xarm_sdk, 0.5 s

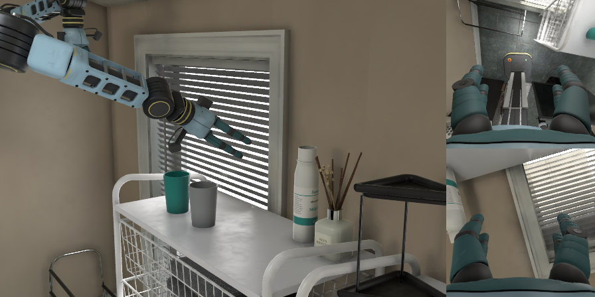R 495 -586 1072, 88 -4 -47, 18 95 26, 112, tips 19 -66 131, 19 66 131, -19 66 131, -19 -66 131. L 410 -40 1199, 0 0 -100, 0 -100 0, 112, tips 19 66 131, 19 -66 131, -19 -66 131, -19 66 131. Camera -354 -1459 1287, 68 71 -20, 72 -69 0
right.set_servo_cartesian([495.4, -586.4, 1072.1, 151.1, 57.5, 144.3])
right.set_gripper_position(850)
right.move_thumb(18.5, -65.9, 131.1)
right.move_index(18.6, 65.8, 131.2)
right.move_middle(-18.6, 65.7, 131.2)
right.move_ring(-18.6, -65.8, 131.2)
left.set_servo_cartesian([409.7, -39.8, 1198.7, -179.9, 0.1, 0.1])
left.set_gripper_position(850)
left.move_thumb(18.6, 66.1, 131.0)
left.move_index(18.6, -66.1, 131.0)
left.move_middle(-18.6, -66.1, 131.0)
left.move_ring(-18.6, 66.2, 131.0)

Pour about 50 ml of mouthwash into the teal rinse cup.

right.set_servo_cartesian([457.3, -688.0, 1025.1, 177.7, 73.6, 146.5])
right.move_thumb(18.6, -65.8, 131.2)
right.move_index(18.6, 65.7, 131.2)
right.move_ring(-18.6, -65.7, 131.2)
left.set_servo_cartesian([409.7, -39.9, 1198.6, -179.9, 0.1, 0.0])
